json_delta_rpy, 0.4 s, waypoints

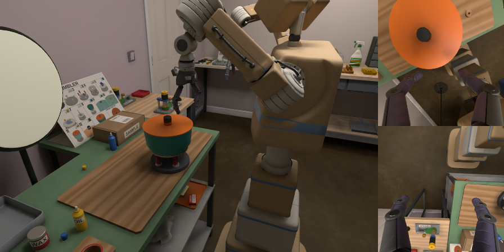R 317 -351 1156, 0 0 -100, 0 100 0, 126, tips 0 -74 146, 0 74 147. L 357 145 1145, 0 0 -100, -42 -91 0, 75, tips 0 46 146, 0 -46 146. Base. Camera 4 937 1495, 36 -82 -45, -92 -40 -1

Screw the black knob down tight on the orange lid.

{"done": true}
